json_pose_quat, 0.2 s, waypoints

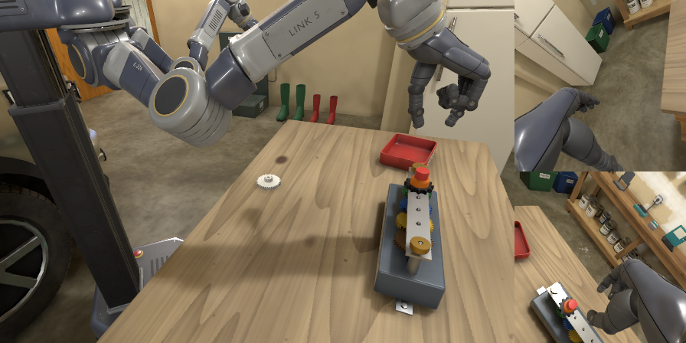R 569 -579 233, 2 -1 -100, 94 -35 2, 19, tips 15 23 125, 15 71 126, 6 43 74, -10 41 66, -21 39 60. L 542 133 186, 0 0 -100, -100 0 0, 96, tips 15 12 123, 21 -106 124, 4 -106 125, -13 -107 122, -28 -104 102. Base. Camera 174 -912 429, 25 81 -53, 95 -32 -5
{"right": {"position": [0.569, -0.579, 0.233], "rotation": [0.008, 0.820, 0.572, 0.005], "gripper": 0.019, "thumb": [0.015, 0.023, 0.125], "index": [0.015, 0.071, 0.126], "middle": [0.006, 0.043, 0.074], "ring": [-0.010, 0.041, 0.066], "little": [-0.021, 0.039, 0.060]}, "left": {"position": [0.542, 0.133, 0.186], "rotation": [0.000, 0.707, -0.707, -0.002], "gripper": 0.096, "thumb": [0.015, 0.012, 0.123], "index": [0.021, -0.106, 0.124], "middle": [0.004, -0.106, 0.125], "ring": [-0.013, -0.107, 0.122], "little": [-0.028, -0.104, 0.102]}, "base": [0.000, 0.000, 0.000]}

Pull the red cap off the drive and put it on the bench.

{"right": {"position": [0.569, -0.578, 0.230], "gripper": 0.018, "ring": [-0.010, 0.041, 0.067]}, "left": {"rotation": [0.000, 0.707, -0.707, -0.001]}, "base": [0.000, 0.000, 0.001]}
